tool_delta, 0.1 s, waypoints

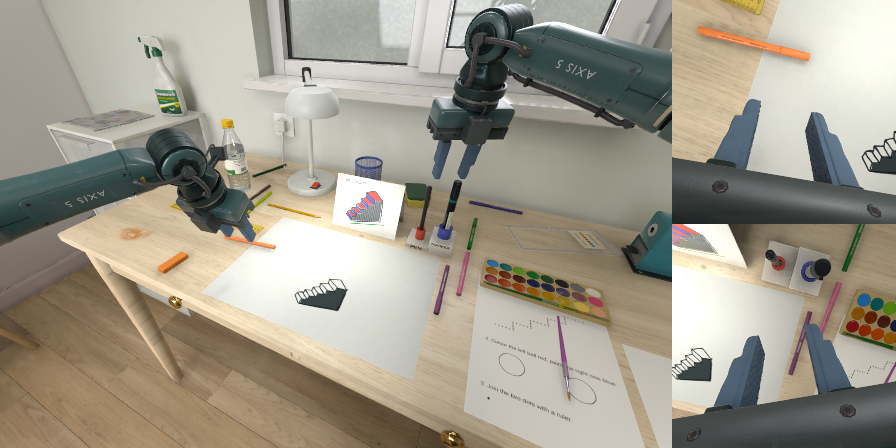R 205 218 481, -1 98 18, 100 0 4, 36. L -191 340 459, 12 91 40, 95 1 -30, 40. Base. Camera 440, 0 57 82, 100 0 0

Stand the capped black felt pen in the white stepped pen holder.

done
